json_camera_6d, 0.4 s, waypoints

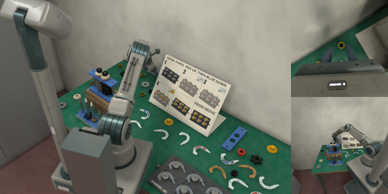R 69 -151 1807, 46 54 71, 36 61 -70, 41. Base. Camera 1971, -1 -75 -66
{"arm": {"position": [0.069, -0.151, 1.807], "rotation": [0.808, -0.582, -0.090, 0.363, 0.612, -0.702], "gripper": 0.041}, "base": [0.000, 0.000, 0.000]}

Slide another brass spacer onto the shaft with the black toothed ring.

{"arm": {"position": [0.087, -0.138, 1.819], "rotation": [0.811, -0.575, -0.111, 0.343, 0.620, -0.706], "gripper": 0.041}, "base": [0.000, 0.000, 0.000]}
